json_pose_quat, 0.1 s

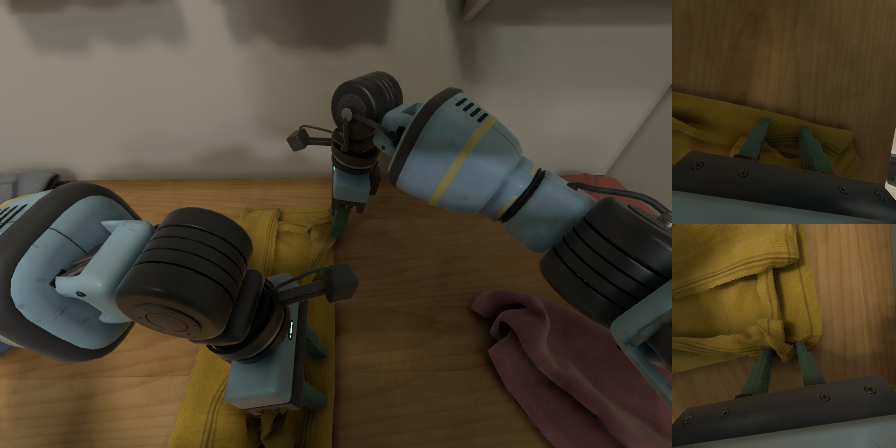R 617 -3 22, 0 18 -98, 100 0 0, 34. L 361 23 30, 0 -38 -93, -100 -1 0, 43. Base. Head 0 45. Camera 228 0 404, 71 0 -71, 0 -100 0
{"right": {"position": [0.617, -0.003, 0.022], "rotation": [0.063, -0.706, -0.703, -0.062], "gripper": 0.034}, "left": {"position": [0.361, 0.023, 0.030], "rotation": [0.135, 0.697, -0.691, 0.136], "gripper": 0.043}, "base": [0.000, 0.000, 0.000], "head": [-0.001, 0.785]}

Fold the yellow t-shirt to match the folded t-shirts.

{"right": {"rotation": [0.062, -0.706, -0.703, -0.063], "gripper": 0.031}, "head": [-0.001, 0.784]}
